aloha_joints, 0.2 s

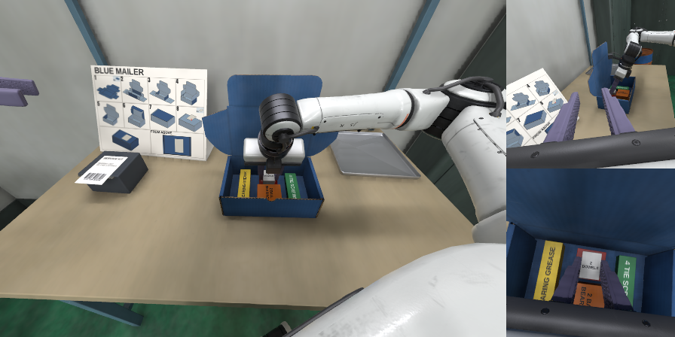R joints 96 51 -94 122 -111 92 97, 472 -242 46, 37 -19 -91, -45 -89 0, 33. L joints 100 43 -85 50 -17 87 104, 577 178 315, 0 -97 -24, -100 0 0, 40. Torso joints 223. Base. Head -25 42. Camera 146 -36 419, 67 -32 -67, -43 -90 0
[1.737, 0.758, -1.482, 0.865, -0.299, 1.526, 1.818, 0.31, 1.676, 0.891, -1.642, 2.133, -1.938, 1.605, 1.700, 0.26, 0.223, 0.000, 0.000, 0.000, -0.442, 0.735]

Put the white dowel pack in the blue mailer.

[1.737, 0.758, -1.482, 0.865, -0.299, 1.526, 1.818, 0.31, 1.676, 0.891, -1.642, 2.133, -1.938, 1.605, 1.700, 0.38, 0.223, 0.000, 0.000, 0.000, -0.440, 0.735]
